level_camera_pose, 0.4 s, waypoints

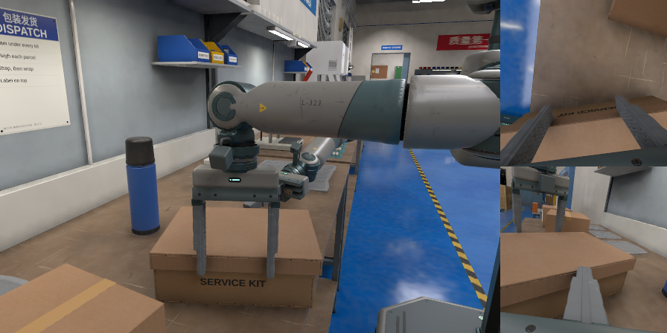R 0 290 728, -62 17 -77, -78 0 63, 0. L -22 298 485, -1 100 -8, -100 0 6, 100. Camera 383, 0 26 97, 100 0 0
R500572432438517423422500563000 L495575371499600492400500506100

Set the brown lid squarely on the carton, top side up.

R500573431439516423422500562000 L495575372499600493400500506100
